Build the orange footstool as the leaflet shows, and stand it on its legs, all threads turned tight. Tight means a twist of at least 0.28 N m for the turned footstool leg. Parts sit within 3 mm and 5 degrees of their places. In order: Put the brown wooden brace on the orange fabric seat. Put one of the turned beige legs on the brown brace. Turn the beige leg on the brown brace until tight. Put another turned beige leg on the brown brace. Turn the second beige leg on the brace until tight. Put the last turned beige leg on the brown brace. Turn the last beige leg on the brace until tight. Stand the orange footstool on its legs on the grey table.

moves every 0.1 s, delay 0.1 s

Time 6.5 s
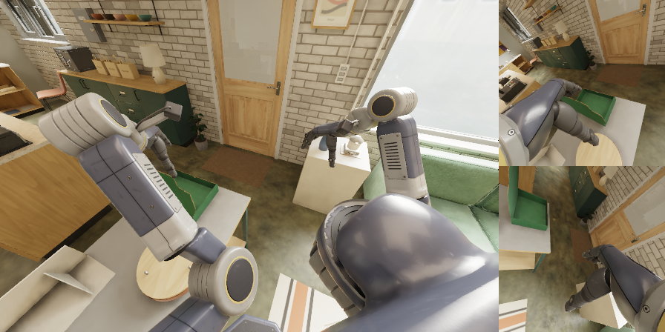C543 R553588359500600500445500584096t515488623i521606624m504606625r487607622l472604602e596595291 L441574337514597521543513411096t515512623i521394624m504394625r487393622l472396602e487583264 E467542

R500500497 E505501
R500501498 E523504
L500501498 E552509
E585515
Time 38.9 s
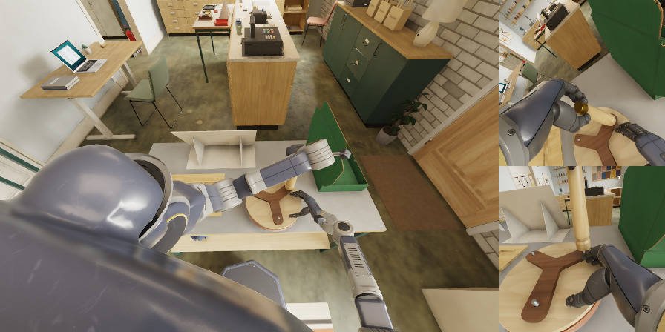C555 R544687326432570522516485597088t516496624i521598625m504599625r488599622l472599605e565630214 L543638348500600500505500400019t515470624i523436625m507436625r490457556l478458551e472620303 E532554

hold
Rr496492500 L499501499
L498501498t503472489
hold
Rt487507500
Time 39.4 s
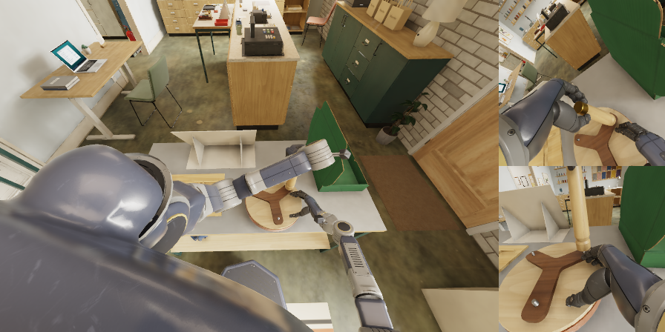C555 R544687325432570522516485598088t516496624i521598625m504599625r487599621l472599605e565630214 L542638348500600500505500400019t515470624i523436625m507436625r490457556l478458551e472620303 E532554

Rt487508500
hold
Rr497493502 Lt503473489l502503502
hold
Ll502502502
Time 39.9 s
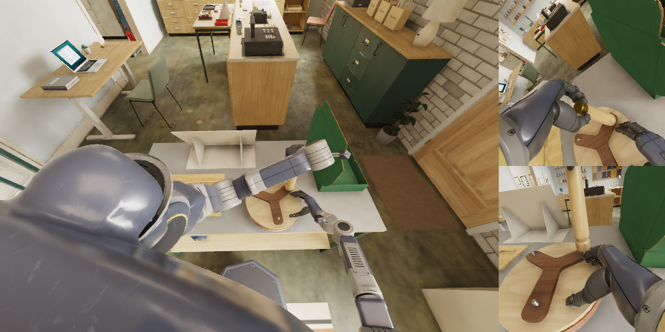C555 R544687325432570522516485598088t516496625i521598625m504599625r487599621l472599605e565630214 L542638348500600500505500400019t515470624i523436625m507436625r490457556l479460552e472620303 E532554

Rt486507499 Ll501501502
hold
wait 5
L499502501
Rt487508500 L499503501
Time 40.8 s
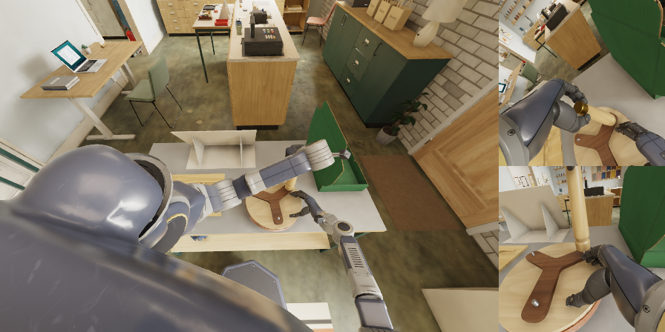C555 R544687326432570522516485597088t516496624i521598625m504599625r487599622l472599605e564630214 L542638348500600500505500400019t515470624i523436625m507436625r490457557l480462554e472620303 E532554

L499504501
L500504502
L499504501
L499503500
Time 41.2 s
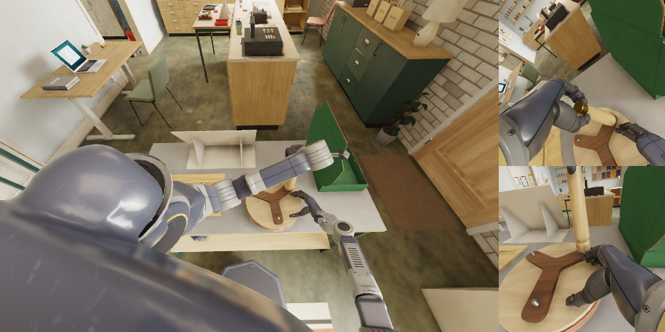C555 R544687326432570522516485597088t516496625i521598625m504599625r487599622l472599605e565630214 L543639349500600500505500400019t515470624i523436625m507436625r490457557l480462554e471620303 E532554

L499504499
L499504499
Rr497494501 L499504500
L499504500
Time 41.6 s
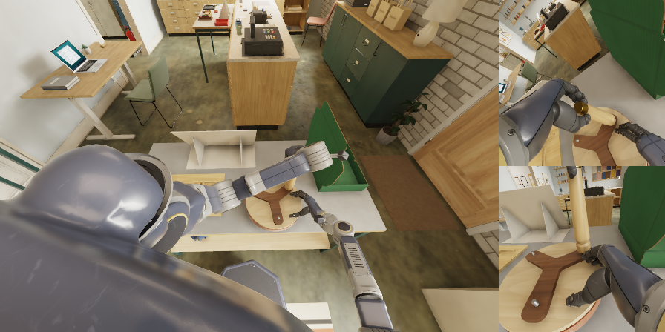C555 R544687326432570522516485597088t516496625i521598625m504599625r488599622l472599605e565630214 L543641349500600500505500400019t515470624i523436625m507436625r490457557l480462554e471621302 E532554

Rt487507499
hold
hold
L499501499500490500500
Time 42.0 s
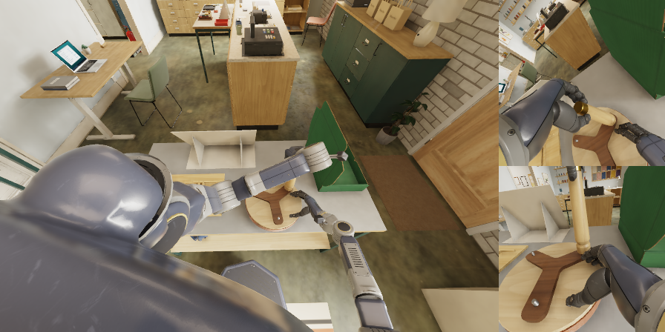C555 R544687326432570522516485597088t516496624i521598625m504599625r488599622l472599605e564630214 L542641349500600500505500400019t515470624i523436625m507436625r490457557l480462554e471621302 E532554

L499502498500481500500
Rt487508500 L500502498500478500500
L499502499500477500500
Rt487509500 L499502498499478500500
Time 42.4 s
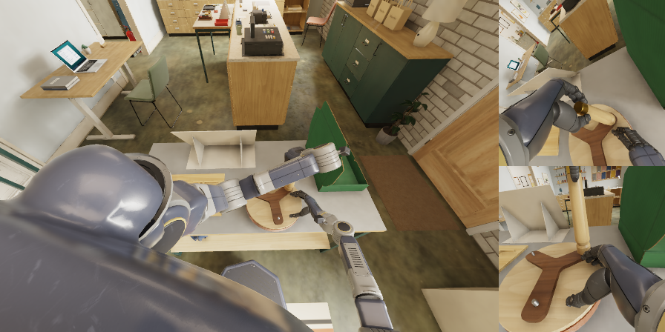C555 R544687326432570522516485597088t516496624i521598625m504599625r488599622l472599605e564630214 L543642349501600501536500407019t516471624i523436625m507436625r490457557l480462554e478618302 E532554

Rr496494501 L497501498499478501500
L497502498500477501500
L496502497500480500500
L496501496499495500500e509490507
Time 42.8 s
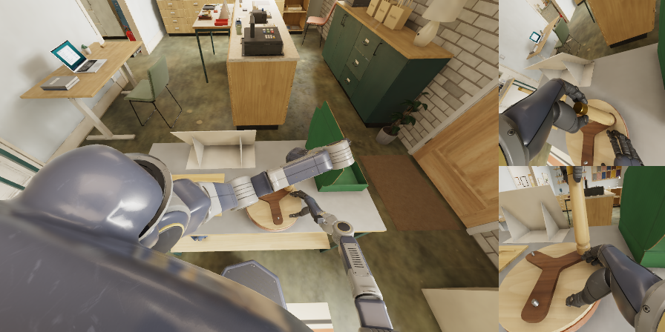C555 R544687325432570522516485598088t516496624i521598625m504599625r488599622l472599605e564630213 L543642349501600501564500423019t510470623i523437625m508435625r490457557l480462554e486614302 E532554

L496501497499512501500
Rt487510500 L495501497499530501500
L496501497499543501500
Rr496495501 L497501498499548500500
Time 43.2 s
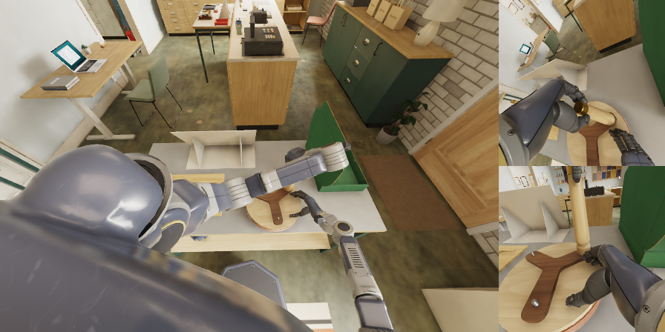C555 R544687325432570522516485598087t516496625i521598625m504599625r488599622l472599605e564630213 L542642348500600500530500404019t516470624i522436625m507436625r490457557l480462554e476619302 E532554

L498502498500550500500e465510500
L498502498500550500500
L498501497500550500500
Rr495495501 L499501497500551500500
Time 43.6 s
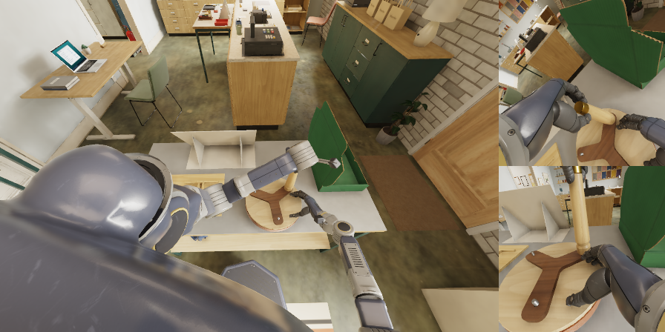C555 R544687325432570522516485598087t516496625i521598625m504599625r488599622l472599605e564630214 L542642349500600500457500410019t517470624i522435625m507436625r490457557l480462554e461624299 E532554

L499502497500551500500
L498501497500550500500e486488522
L498501496500550500500
L498502496499550499500
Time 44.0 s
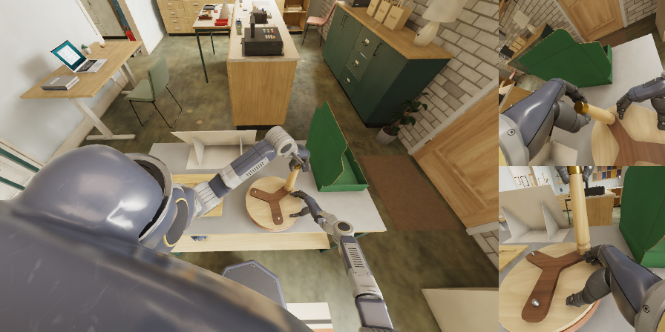C555 R544687325432570522516485598087t516496625i521598625m504599625r488599622l472599605e565630214 L542642349499600501407500464019t516470624i522435625m507436625r490457557l480462554e453622304 E532554

L498501496499550499500
L498501496500551500500
L498501496500551500500
L498501496499550500500
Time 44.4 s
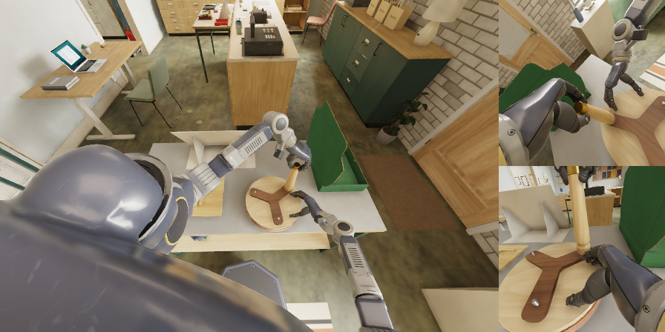C555 R544687325432570522516485598087t516496625i521598625m504599625r488599622l472599605e564630213 L542642349500600501407500538019t514470624i522436625m507436625r490457557l480462554e456612317 E532554

L497501496499550500500
L497501495499550500500
L496500495499547500500
L496500495500529500500
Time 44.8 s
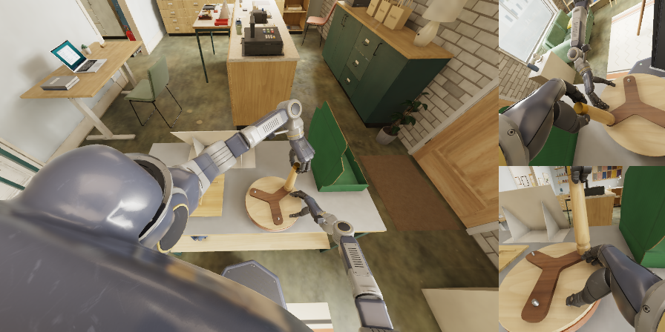C555 R544687325432570522516485598087t516496625i521598625m504599625r488599622l472599605e564630213 L542642348500600500456500590019t514471624i522437625m507437625r490457557l480462554e471597326 E532554

Rt487510500 L496500495500511500500
hold
L496500495
Lt503478493i499513496m500508497l500501500
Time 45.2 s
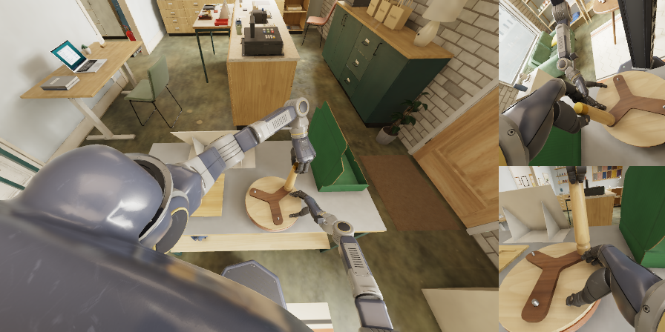C555 R544687325432570522516485598087t516496625i521598625m504599625r488599622l472599605e564630213 L542642348500600500464500593019t514472624i522437625m507437624r490457557l480462554e473595326 E532554

R499508493 L496500495500499500500t501492498i500504499m500503499l499500500
R499507493 L495501496500494500500t500501500i500499500m500499500l500499500
Rt487509500 L495501497500477500500t501501500i500497500m500498500l501499500
R499506494 L496501498501459500500t502502500i499496500m500497500l501500500e474520493
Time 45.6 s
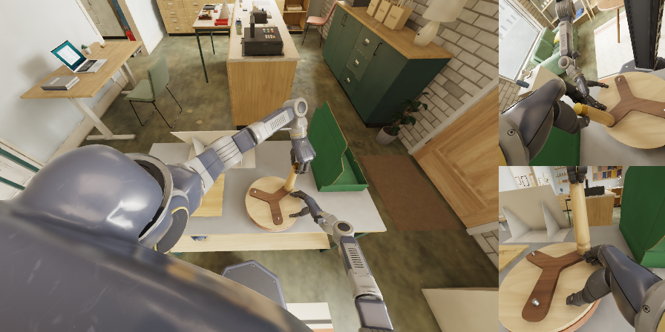C555 R544687325432570522516485598086t516497625i521598625m504599625r487600622l472599605e564630213 L542642348500600500449500586024t512474624i522436625m507435625r490457556l479461554e468599325 E532554

Rt487508500 L497502499501451500500t501503500i500495500m500496500e471525487
L499502500500449499500t501503500m500496500r500502503l500500502
Rt488507499 L500502500500449499500t501502500i501497500m499497500r500501503l500500502
Rt489506499r497494500 L500502499500450500500i501498500r500502506l500499504
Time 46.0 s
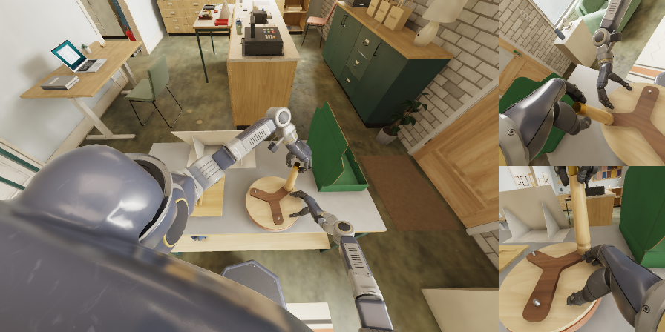C555 R544686325432570522516485598086t515498625i521598625m504599625r486600622l472599605e565630213 L542642348500600500403500526032t514477624i522431625m507429625r490458559l479462555e455614315 E532554

Rt489505499 L500501498500450500500i501499500r500500504
Rr498494500 L500501498500450500500m500501500r500500504l500499503
Rr498494501 L500501498500450500500r500500502l500500502
Rt490505499 L500502497500450500500i501500500r500500502e515504492
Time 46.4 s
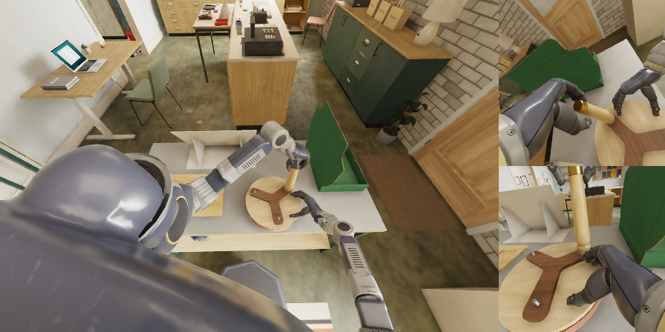C555 R544686325432570522516485598086t515497625i521598625m504599625r486599621l472599605e565630213 L542642348500600500413500451033t514477624i523430625m506429625r490459564l478461559e454623302 E532554

Rt490504499r498495501 L500502497500450500500
Rr499494501 L500502498500450501500r500501501
Rt490504500r499494502 L500502499500450501500r500501501
L500501499500450501500
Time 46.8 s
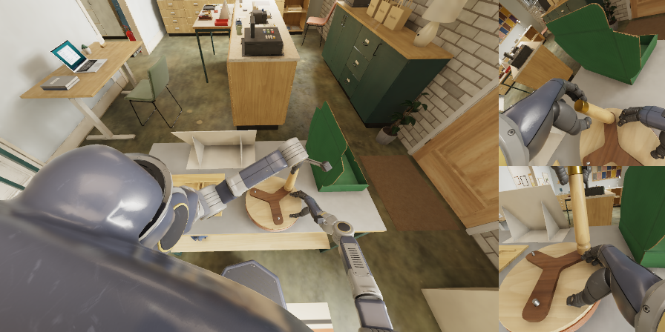C555 R544687325432570522516485598087t516497624i521598625m504599625r487599621l472599605e564630214 L542643348501600499472500404033t514477624i524430625m506430625r490459565l478461560e463624300 E532554

Rt490505500 L500501498500450501500r500500501e545480518
Rr498495501 L500501498500450501500
L500500499500450502500
Rt490504500 L500500498499453501500
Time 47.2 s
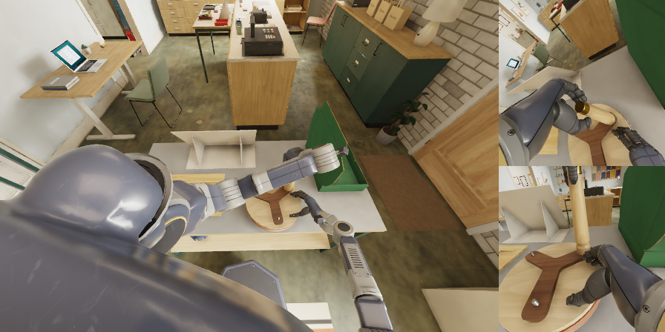C555 R544686325432570522517485597087t516497625i521598625m504599625r488599622l472599605e564630213 L542642349501600500547500412033t514477624i524430625m506430625r490459566l478461560e480617303 E532554

L500500497500471500500
Rr498496501 L499501498500491501500
hold
Rt489503499
